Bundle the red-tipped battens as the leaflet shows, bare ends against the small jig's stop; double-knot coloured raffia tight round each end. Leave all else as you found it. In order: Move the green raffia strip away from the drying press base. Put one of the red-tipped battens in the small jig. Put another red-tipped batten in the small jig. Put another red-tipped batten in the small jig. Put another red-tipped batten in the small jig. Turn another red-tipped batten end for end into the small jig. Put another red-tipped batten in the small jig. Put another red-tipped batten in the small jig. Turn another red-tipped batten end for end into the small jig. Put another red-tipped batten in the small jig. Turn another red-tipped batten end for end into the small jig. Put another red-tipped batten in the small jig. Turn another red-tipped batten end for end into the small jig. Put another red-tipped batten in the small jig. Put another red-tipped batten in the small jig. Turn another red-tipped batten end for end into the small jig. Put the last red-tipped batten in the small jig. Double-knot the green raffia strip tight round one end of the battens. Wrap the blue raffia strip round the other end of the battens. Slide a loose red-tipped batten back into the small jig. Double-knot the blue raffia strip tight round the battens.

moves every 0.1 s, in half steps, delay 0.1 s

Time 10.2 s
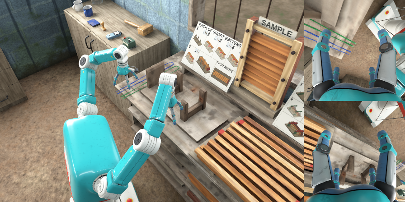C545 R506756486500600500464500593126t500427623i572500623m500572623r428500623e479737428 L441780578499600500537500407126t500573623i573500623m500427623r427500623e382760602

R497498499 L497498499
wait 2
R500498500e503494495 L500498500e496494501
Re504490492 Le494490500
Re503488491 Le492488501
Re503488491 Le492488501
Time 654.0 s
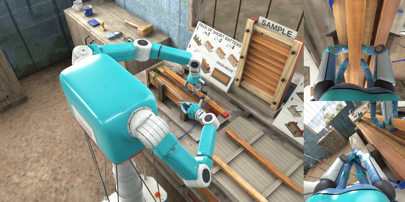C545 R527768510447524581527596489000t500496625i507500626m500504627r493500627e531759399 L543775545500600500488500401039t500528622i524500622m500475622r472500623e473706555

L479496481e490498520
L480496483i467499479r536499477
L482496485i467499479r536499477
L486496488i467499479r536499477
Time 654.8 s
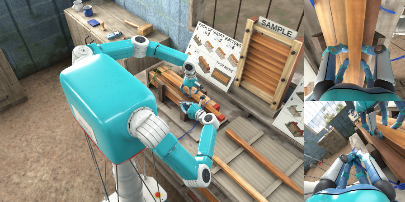C545 R527768510447524581527596489000t500496625i507500626m500504627r493500627e531759399 L537775540500600500489500401039t500528622i525500622m500475622r472500623e469705561

Li467499479m501534478r536499477
Li467498479m501534478r536499477
L499496498498500501500i467498479m501534478r536498478
L499498498497500499500i467498479m501534478r536498478
L497498499497500497500i467498480r536498478
L498498501497498497500i467498479m501534478r536498477
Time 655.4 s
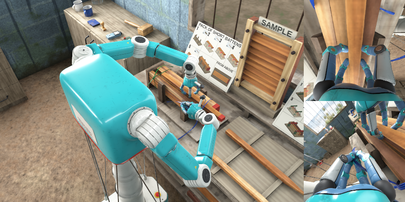C545 R527768510447524581527596489000t500496625i507500626m500504627r493500627e531759399 L537775539500600499489499401039t500528622i524500622m500475622r472500623e469705561

L498498501497500497500i467498479m501534478r536498477
L499500498i467498480m501534479r536498478
L499502498497500499500i467498479r536498478
L497504499497500497500i467498479m501534478r536498478
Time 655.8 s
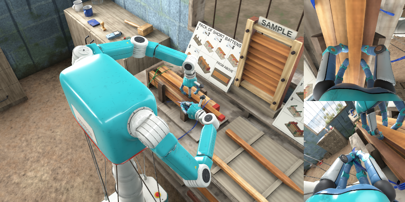C545 R527768510447524581527596489000t500496625i507500626m500504627r493500627e531759399 L537775540502600497489497401039t500528622i524500622m500475622r472500622e468706562

L497504499i467498479m501534478r536498478
L498504501i467498479m501534478r536498478
L499504498497500497500i467498480m501534479r536498479
L499502498i467498480m501534479r536498478
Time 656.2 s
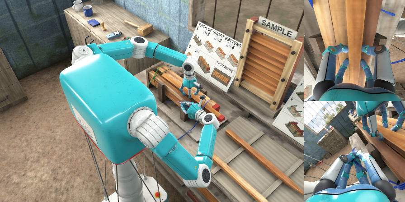C545 R527768510447524581527596489000t500496625i507500626m500504627r493500627e531759399 L537777540503600496489497401039t500528622i524500622m500475622r473500622e468707562

L498498501i467498480m501534479r536498478
Li467498480m501534479r536498478
Lt500478490i467498480m501534479r536498478
Li467498480m501534479r536498478
Li467498480m501534479r536498478
Li467497480m501534479r536498478
L496496501497500499500i467497480m501534479r536497478
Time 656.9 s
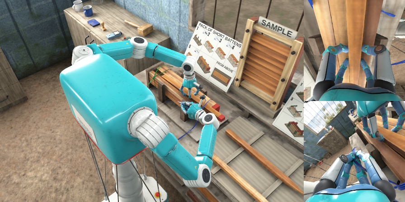C545 R527768510447524581527596489000t500496625i507500626m500504627r493500627e531759399 L537778540504600495489496401039t500528622i524500622m500475622r473500622e467708563

L495496504i467497480m501534479r536497478
L494496506497500499500i467497480m501534479r536497478
L490494509499500498500i467497480m501534479r536497478
L487494513i467497480m501534479r536497478
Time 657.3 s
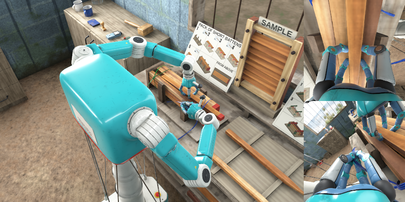C545 R527768510447524581527596489000t500496625i507500626m500504627r493500627e531759399 L536778541505600493489494401039t500528622i524500622m500475622r473500622e466708564

L486496515i467497480m501534479r536497478
L484496516i467497480m501534479r536497478
L486496515i467497480m501534479r536497478
L486496515i467497480m501534479r536497478
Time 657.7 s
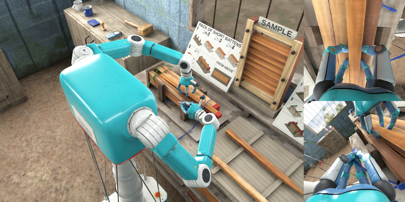C545 R527768510447524581527596489000t500496625i507500626m500504627r493500627e531759399 L533778545505600494489494401039t500528622i524500622m500475622r473500622e463708568

L487496511i467497480m501534479r536497478
L489496512i467497480m501534479r536497478
L489496512i467497480m501534479r536497478
L489496510i467497480m501534479r536497478
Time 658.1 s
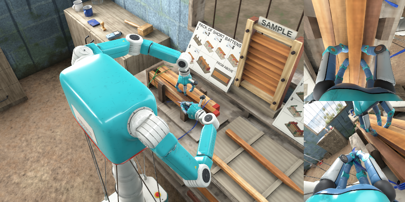C545 R527768510447524581527596489000t500496625i507500626m500504627r493500627e531759399 L531778548505600494489494401039t500528622i524500622m500475622r473500622e461708571

Li467497480m501534479r536497478
Li467497480m501534479r536497478
Li467497480m501534479r536497478
Li467497480m501534479r536497478
L498494501i467497480m501534479r536497478
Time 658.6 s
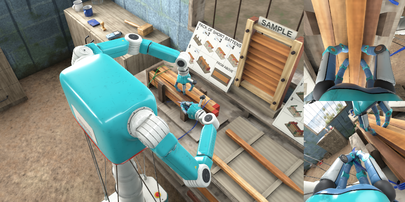C545 R527768510447524581527596489000t500496625i507500626m500504627r493500627e531759399 L530778549505600494489494401039t500528622i524500622m500475622r473500622e459708572

L492496507i467497480m501534479r536497478
L486496515i467497480m501534479r536497478
L483496518i467497480m501534479r536497478e488494514
L481496521i467497480m501534479r536497478e487488517
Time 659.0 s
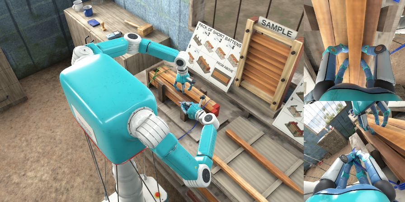C545 R527768510447524581527596489000t500496625i507500626m500504627r493500627e531759399 L528778551505600494489494401039t500528622i524500622m500475622r473500622e458708574

L483496518i467497480m501534478r536497477e486496515
L485496518i467497480m501534478r536497477e485500513
L486496515i467497480m501534478r536497477
L487496513i467497480m501534478r536497477
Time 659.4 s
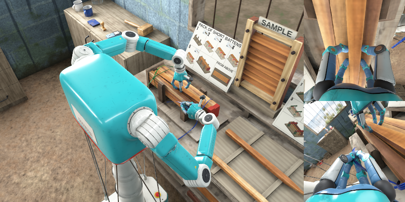C545 R527768510447524581527596489000t500496625i507500626m500504627r493500627e531759399 L525778555505600494489494401039t500528622i524500622m500475622r473500622e455707577

L490496507i467497480m501534478r536497477
L492496507i467497480m501534478r536497477
L495496504i467496480m501534478r536497477
Li467496480m501534478r536497477
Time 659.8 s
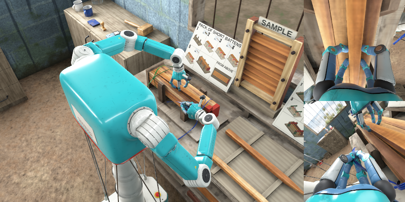C545 R527768510447524581527596489000t500496625i507500626m500504627r493500627e531759399 L523778557505600494489494401039t500528622i524500622m500475622r473500622e453706579

Li467496480m501534478r536497477
Li467496480m501534478r536497477
Li467496480m501534478r536496477
L496496501i467496480m501534478r536496477
L495496504t500479490i467496480m501534478r536496477
Li467496480m501534478r536496477
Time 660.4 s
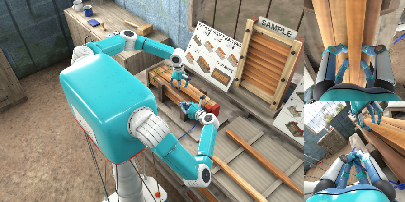C545 R527768510447524581527596489000t500496625i507500626m500504627r493500627e531759399 L523778557505600494489494401039t500528622i524500622m500475622r473500622e452706579

Li467496480m501534478r536496477
Li467496480m501534478r536496477
Li467496480m502534478r536496477
Li467496480m502534478r536496477
L495496504i467496480m502534478r536496477
L494496506i467496480m502534478r536496477
Li467496480m502534478r536496477
Li467496479m502534478r536496477
Li467496479m502534478r536496477
Li467496479m502534478r536496477
L494498506503500501500i467496479m502534478r536496477
L495498504i467496479m502534478r536496477
L497498503503500503500i467496479m502534478r536496477
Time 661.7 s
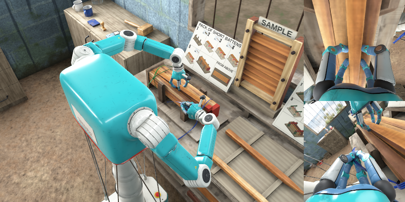C545 R527768510447524581527596489000t500496625i507500626m500504627r493500627e531759399 L523778557505600493489494401039t500528622i524500622m500475622r473500622e452706579

L497498503i467496480m502534478r536496477
L496498501i468496480m502534478r536496477
L496498501503500501500t500479491i468496481m502534478r536496477
Li467496480m502534478r536496477
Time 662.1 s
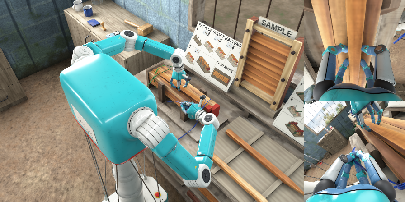C545 R527768510447524581527596489000t500496625i507500626m500504627r493500627e531759399 L523778557504600494489495401039t500528622i524500622m500475622r473500622e453706579

Li467496480m502534478r536496477
Li467496480m502534478r536496477
Lt500484494i474498487m501527485r529498485
Lt500494498i490499496m501510496r511499496
Lt500501500i501500500m500499500r499500500
L498498501t500502500i502500500m500498500r498500500
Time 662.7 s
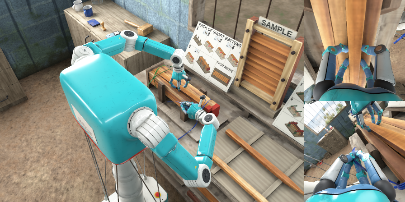C545 R527768510447524581527596489000t500496625i507500626m500504627r493500627e531759399 L523778557504600495489495401040t500529622i525500622m500475622r472500623e453706579

Lt500502500i502500500m500498500r498500500
hold
hold
Lt500499500r499500500
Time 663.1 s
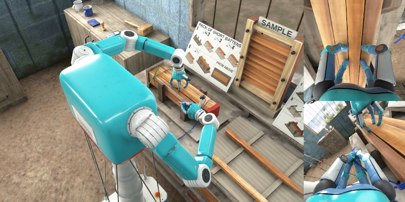C545 R527768510447524581527596489000t500496625i507500626m500504627r493500627e531759399 L523778558504600495489496401046t500531622i528500623m500472623r470500623e453706578

Lt500498500
L497496499r498500501
L497494499
Lr499500500
Lt500501500i503500500m500497500r499500500
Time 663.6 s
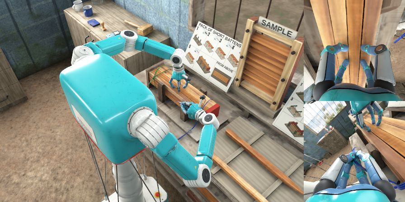C545 R527768510447524581527596489000t500496625i507500626m500504627r493500627e531759399 L522778558503600495489496401044t500529622i528500622m500472622r469500623e453706579

Lt500502500i504500500m500496500
Lt500503501i504500501r499500500
L500496500m500497501
L500490500r499500500
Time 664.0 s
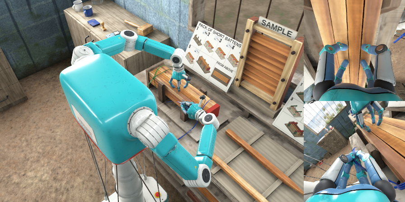C545 R527768510447524581527596489000t500496625i507500626m500504627r493500627e531759399 L523778558504600495489496401050t500532623i531500623m500469623r468500623e453706579

L497480499502500499500i501500500
L490474501506500498500
L482472502509500495500
L476474504510500493500
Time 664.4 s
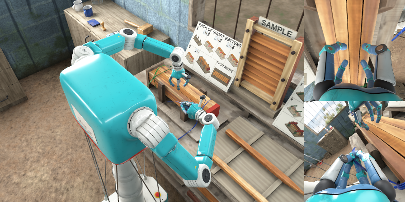C545 R527768510447524581527596489000t500496625i507500626m500504627r493500627e531759399 L522774558505600498489499401052t500533623i532500623m500467623r467500623e452704580

L472476505514500491500
L470478505516500491500
L472480505514500491500
L482486504508500493500
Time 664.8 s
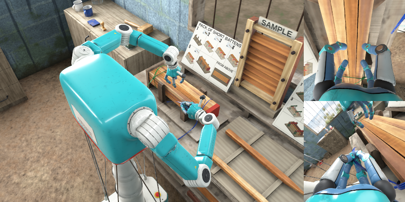C545 R527768510447524581527596489000t500496625i507500626m500504627r493500627e531759399 L517770559511599507489508401052t500533623i532500623m500467623r467500623e447700585

hold
L497498499
hold
R502496499500502500500 L494498494t500496500i496500500m500505500r504500500
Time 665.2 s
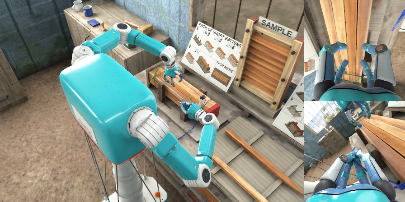C545 R527768510447524581527596489000t500496625i507500626m500504627r493500627e531759399 L515768560514598511489512401052t500533623i532500623m500467623r467500623e444699586

R513492502497510499500 L476500470502500499500t500489500i489500500m500511500r511500500
R527490504494518500500 L457502445503500497500t500493498i490500497m500511497r510500497e493498504
R533488506492520501500 L446504431504500494500t500498500i498500500m500503500r502500500e493500504
R534488508492522501500 L448506429503500495500t500499499i498500499m500503499r502500499e496510501
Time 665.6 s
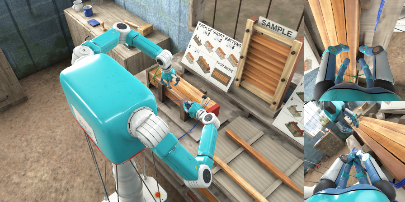C545 R531767511454527585526595484000t500496625i507500626m500504627r493500627e531758398 L508769552516598512489514402035t500524622i524500622m500476622r476500622e443699587

R534488508492524501500 L458516427497500497500t500488496i485500494m500515494r515500495e504522494
R534490508492524501500 L472522425491500499500t500498501i499500501m500502501r501500501e513530487
R534492508492524501500 L488530424483500499500t500498500i496500499m500505499r504500499e517538482
R535492510492524501500 L501538426475500502500t500491496i486500494m500515493r514500493
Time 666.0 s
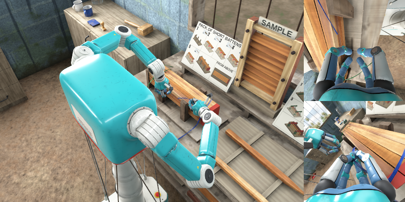C545 R539765513469532590522594474000t500496625i507500626m500504627r493500627e534756397 L500773536518598508490510401023t500519622i518500621m500483621r482500621e444703586

R533494510492526502500 L506542429473502502500t500501501i503500502m500496502r498500502
R530494509492524502500 L509542430473502502500m500493503r495500503
R516496505494514502500 L515542430477502501500
R504496501498506501500 L522542432481500500500
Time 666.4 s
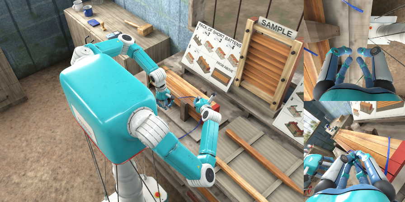C545 R547764515484537592515593465000t500496625i507500626m500504627r493500627e535756398 L502783520516598489489491401025t500520622i519500622m500482622r482500622e447713581

L534542436489500499500
R499498498 L545542444496500499500e542532447
L550542448499500498500e544526442
L552540452e541524438
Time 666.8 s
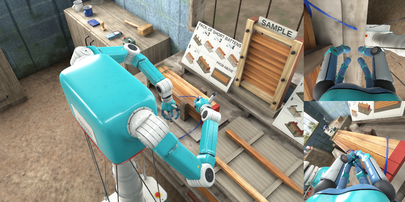C545 R547765515486537592514592465000t500496625i507500626m500504627r493500627e534756398 L510793507516597482489484402029t500521623i522500623m500479623r479500623e454723571

L543534457501498497500
L531524467503498497500
L515512482501500497500
hold
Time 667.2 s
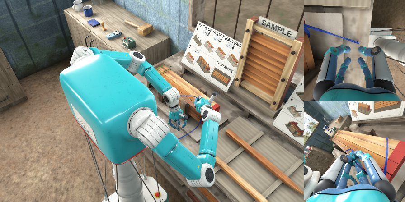C545 R547765515486537592514592465000t500496625i507500626m500504627r493500627e534756398 L518799499517597483490485402029t500521623i522500623m500479623r479500623e461727558

hold
hold
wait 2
L500498500
hold
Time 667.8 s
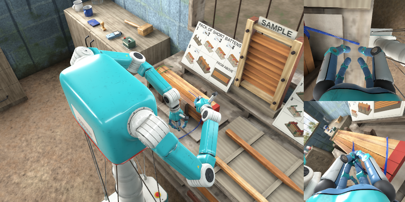C545 R547765515486537592514592465000t500496625i507500626m500504627r493500627e534756398 L519800498518597483489485402029t500521623i522500623m500479623r479500623e462728558

L500498500
hold
hold
R491498511497490509500
R486498521495480516500
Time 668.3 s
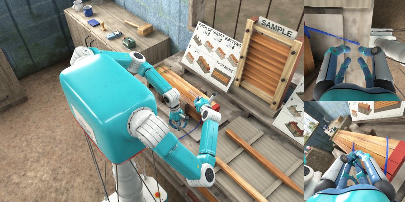C545 R547765515484537591514592464000t500496625i507500626m500504627r493500627e534756398 L519800498518597483489485402029t500521623i522500623m500479623r479500623e462728558

R486498528493478519500
R485498526492478520500
R485498524492476520500
R491498524490478520500
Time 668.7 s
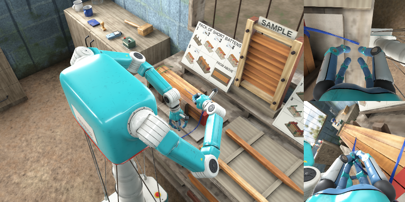C545 R544765521464538585506592461000t500496625i507500626m500504627r493500627e539753406 L519800499518597483489485402029t500521623i522500623m500479623r479500623e462728558

R499502523488478521500
R504506520487478519500
R508506518487480517500
R512508517485480518500
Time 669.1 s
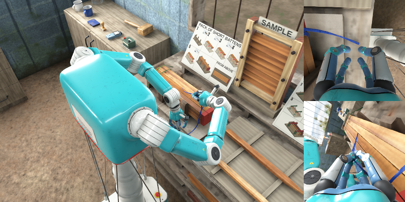C545 R543766526445538574499589454000t500496625i507500626m500504627r493500627e543749419 L519800499518597483489485402029t500521623i522500623m500479623r479500623e462728558

R514508517485480518500 L497498499
R511506515486482515500
R507502508490488509500
R501500502
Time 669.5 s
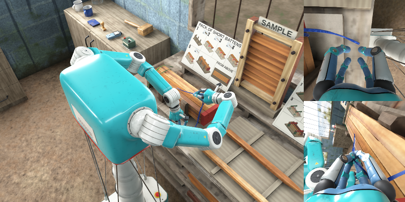C545 R546768529430537561495583445000t500496625i507500626m500504627r493500627e546742433 L519800499518597483489485402029t500521623i522500623m500479623r479500623e461728558

hold
hold
L511496501501512497500t500502500i502500500m500498500r497500500
L521492501503526495500
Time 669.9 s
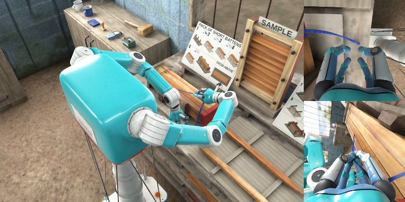C545 R546768529430537561495583444000t500496625i507500626m500504627r493500627e546740435 L519800499518597483488485402030t500521623i522500623m500478623r479500623e461728558

L525492500504530494500t500502500r498500500
L525492500504530494500
L525492498503532495500
L525492500503530495500
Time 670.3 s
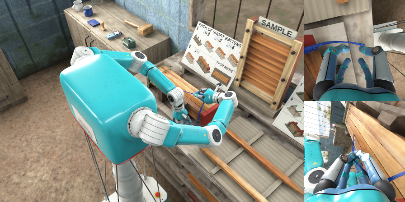C545 R546768529430537561495583444000t500496625i507500626m500504627r493500627e546740435 L525799499517597482466488407033t500524623i523500623m500477623r477500623e464726555

L526492502504530494500
L526494502504530494500
L530502503501524497500
L533508504498516501500
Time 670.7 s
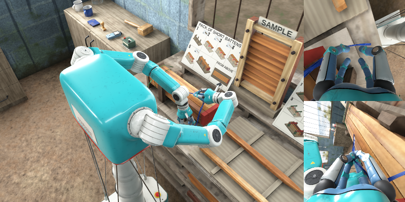C545 R546768529430537561495583444000t500496625i507500626m500504627r493500627e546740435 L531799499516597480445492417034t500524623i524500623m500477623r477500623e467724552

L529512505499510503500
L522512503499504503500
L511504501
Lm500499500
